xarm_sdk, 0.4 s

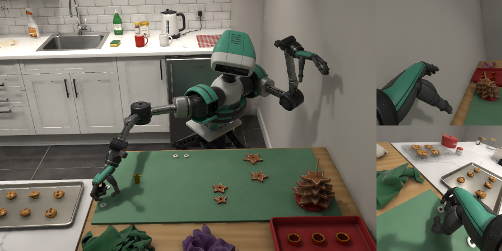R 201 -879 42, 41 -11 -91, -26 -97 0, 22, tips 16 21 106, 17 73 108, 6 44 75, -10 41 66, -21 39 60. L 546 3 391, 51 -38 -77, -84 -6 -53, 96, tips 15 12 123, 21 -106 124, 4 -106 125, -12 -107 122, -28 -104 102. Base. Camera 1372 -1542 1093, -63 60 -49, 70 71 -3
right.set_servo_cartesian([201.3, -878.8, 42.3, 179.7, -25.0, -14.8])
right.set_gripper_position(196)
right.move_thumb(16.3, 21.2, 106.4)
right.move_index(16.6, 73.1, 107.6)
right.move_middle(6.2, 43.6, 74.8)
right.move_ring(-10.1, 40.6, 65.8)
right.move_little(-20.9, 38.9, 59.6)
left.set_servo_cartesian([545.5, 3.3, 391.3, -145.3, -20.8, -99.6])
left.set_gripper_position(850)
left.move_thumb(15.2, 12.0, 123.1)
left.move_index(21.1, -105.7, 124.2)
left.move_middle(4.0, -106.3, 125.3)
left.move_ring(-12.5, -106.9, 121.5)
left.move_little(-28.1, -104.4, 102.2)
base.move(0.0, 0.0, 0.0)

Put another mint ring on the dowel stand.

right.set_servo_cartesian([196.5, -885.7, 38.9, 179.5, -24.8, -15.0])
right.set_gripper_position(200)
right.move_thumb(16.1, 21.0, 106.5)
right.move_index(16.6, 73.4, 107.6)
right.move_middle(6.2, 43.6, 74.7)
right.move_ring(-10.2, 40.6, 65.9)
right.move_little(-20.6, 38.9, 59.6)
left.set_servo_cartesian([546.0, 3.7, 391.0, -145.4, -20.9, -99.6])
left.move_thumb(15.1, 12.0, 123.1)
